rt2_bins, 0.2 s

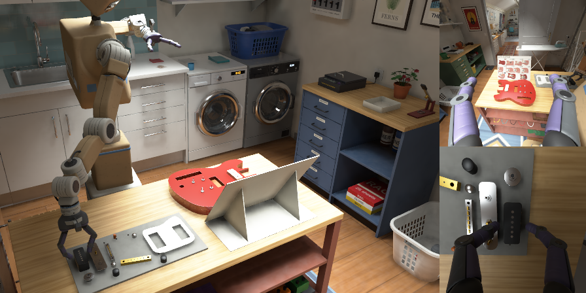R -250 -710 55, 2 -20 -98, -100 -7 0, 46, tips 0 -31 146, 0 31 146. L 292 -60 545, 21 -95 -21, -98 -21 0, 126, tips 0 75 146, 0 -74 147. Base. Camera -299 -1812 979, 40 79 -46, 90 -44 3

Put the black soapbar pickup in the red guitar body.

0 127 127 118 128 128 128 162 128 128 128 128 128 128 128 128 128 128 128 128 0 128 128 128 128 128 128 128 128 128
